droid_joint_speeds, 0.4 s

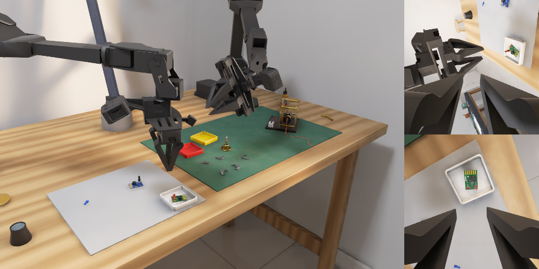R joints 41 39 55 0 86 155, 465 -121 96, 1 -1 -100, 91 -41 1, 29. L joints 36 20 101 95 41 -40, 428 35 167, 17 -93 -34, 21 37 -91, 16. Camera 971 -452 420, -70 59 -40, 64 77 1

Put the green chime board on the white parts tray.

[0.00, -0.04, 0.00, 0.00, 0.04, 0.00, 0.56, 0.00, 0.00, 0.00, 0.00, 0.00, 0.00, 0.75]
